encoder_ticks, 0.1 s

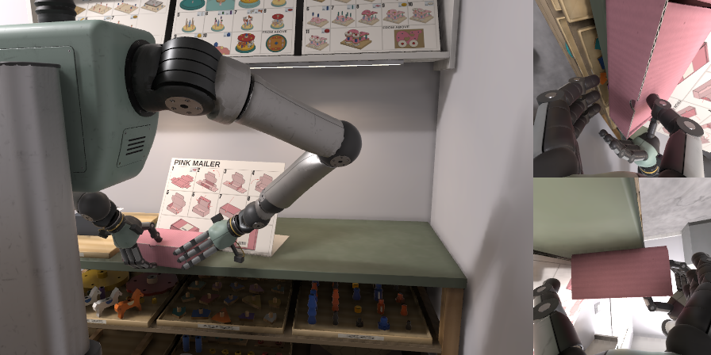R joints 59 48 -104 95 -10 17 -43, 483 -52 40, 13 84 -53, -99 15 0, 126, tips 0 -93 133, 23 92 135, 0 92 135, -23 92 135. L joints 63 42 -125 124 18 -60 -85, 422 62 46, 60 -30 -74, 76 -6 64, 65, tips 0 44 145, 23 -39 147, 0 -39 146, -23 -39 147. Torso joints 859. Base. Camera -631 -543 508, 95 23 -21, 24 -97 -2
2717,2598,860,3127,1935,2240,1563,126,0,-93,133,23,92,135,0,92,135,-23,92,135,2763,2525,627,3464,2248,1361,1081,65,0,44,145,23,-39,147,0,-39,146,-23,-39,147,859,0,0,2048

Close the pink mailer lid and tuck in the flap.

2734,2626,859,3138,1917,2267,1557,126,0,-93,133,23,92,135,0,92,135,-23,92,134,2760,2526,632,3462,2230,1362,1093,50,0,36,145,23,-39,147,0,-39,146,-23,-39,147,859,0,0,2048
